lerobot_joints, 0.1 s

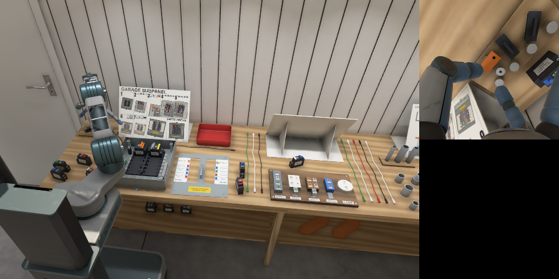R joints 20 -50 47 68 -3 63 38, 647 201 914, 2 4 -100, 100 -9 2, 32, tips 0 -25 158, 124 0 138, 0 26 157, -124 0 138. Torso joints 596. Base. Camera -621 -589 1939, 76 9 -65, 13 -99 1
{"j1.pos": 20.0, "j2.pos": -49.6, "j3.pos": 46.8, "j4.pos": 67.6, "j5.pos": -3.1, "j6.pos": 63.3, "j7.pos": 37.7, "grip.pos": 20, "thumb_x.pos": 0.0, "thumb_y.pos": -25.0, "thumb_z.pos": 157.6, "index_x.pos": 123.8, "index_y.pos": 0.0, "index_z.pos": 137.9, "middle_x.pos": 0.0, "middle_y.pos": 25.6, "middle_z.pos": 157.4, "ring_x.pos": -123.8, "ring_y.pos": 0.0, "ring_z.pos": 138.0, "t1.pos": 596.1, "forward.pos": 0.0, "left.pos": 0.0, "turn_left.pos": 0.0}

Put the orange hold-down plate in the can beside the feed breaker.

{"j1.pos": 18.4, "j2.pos": -49.3, "j3.pos": 50.8, "j4.pos": 65.3, "j5.pos": -1.7, "j6.pos": 61.3, "j7.pos": 34.4, "grip.pos": 20, "thumb_x.pos": 0.0, "thumb_y.pos": -25.4, "thumb_z.pos": 157.8, "index_x.pos": 123.9, "index_y.pos": 0.0, "index_z.pos": 137.9, "middle_x.pos": 0.0, "middle_y.pos": 25.9, "middle_z.pos": 157.7, "ring_x.pos": -123.9, "ring_y.pos": 0.0, "ring_z.pos": 137.9, "t1.pos": 595.7, "forward.pos": 0.0, "left.pos": 0.0, "turn_left.pos": 0.0}
